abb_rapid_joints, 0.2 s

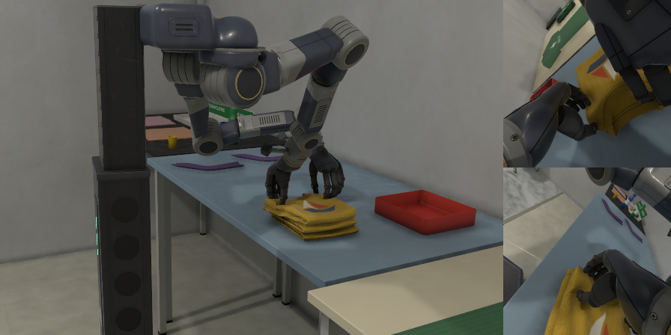R joints -20 100 -146 83 13 9 93, 336 167 67, 0 -1 -100, -13 99 -1, 37, tips 15 21 125, 21 73 125, 4 73 125, -13 74 122, -28 76 109. L joints 53 41 -66 81 70 -81 -67, 486 188 65, 4 0 -100, -21 98 -1, 38, tips 15 -21 124, 21 -73 125, 4 -74 125, -12 -74 121, -28 -76 109. Torso joints 626. Base. Camera -248 -1291 564, 32 92 -25, 95 -32 2
T_ROB_R: MoveAbsJ [-19.6,100.5,-146.2,82.6,13.1,8.6,92.7], vmax, fine, tool0;
T_ROB_R: g_MoveTo 37.2;
T_ROB_R: Set_thumb [14.7,21.0,124.8];
T_ROB_R: Set_index [20.9,73.3,125.1];
T_ROB_R: Set_middle [4.1,73.0,125.3];
T_ROB_R: Set_ring [-12.7,74.3,121.5];
T_ROB_R: Set_little [-27.8,76.0,109.1];
T_ROB_L: MoveAbsJ [53.3,41.0,-65.6,80.5,70.3,-80.7,-67.4], vmax, fine, tool0;
T_ROB_L: g_MoveTo 37.7;
T_ROB_L: Set_thumb [15.1,-20.5,124.4];
T_ROB_L: Set_index [21.0,-72.9,125.5];
T_ROB_L: Set_middle [4.5,-73.7,125.3];
T_ROB_L: Set_ring [-12.2,-73.5,121.3];
T_ROB_L: Set_little [-27.6,-75.7,109.3];
Set_torso [626.3];
Set_base [0.0,0.0,0.0];

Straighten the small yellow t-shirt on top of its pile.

T_ROB_R: MoveAbsJ [-19.3,100.3,-146.1,82.8,13.0,8.5,92.5], vmax, fine, tool0;
T_ROB_R: g_MoveTo 32.4;
T_ROB_R: Set_thumb [14.7,25.5,124.8];
T_ROB_R: Set_index [21.0,70.8,125.1];
T_ROB_R: Set_middle [4.1,69.5,125.3];
T_ROB_R: Set_ring [-12.7,70.8,121.5];
T_ROB_R: Set_little [-27.8,72.5,109.1];
T_ROB_L: MoveAbsJ [53.1,41.0,-65.6,80.7,70.2,-80.6,-67.1], vmax, fine, tool0;
T_ROB_L: g_MoveTo 33.3;
T_ROB_L: Set_thumb [15.1,-24.0,124.4];
T_ROB_L: Set_index [21.0,-69.4,125.5];
T_ROB_L: Set_middle [4.4,-70.2,125.3];
T_ROB_L: Set_ring [-12.2,-71.0,121.3];
T_ROB_L: Set_little [-27.6,-72.8,109.3];
Set_base [0.1,0.1,0.0];
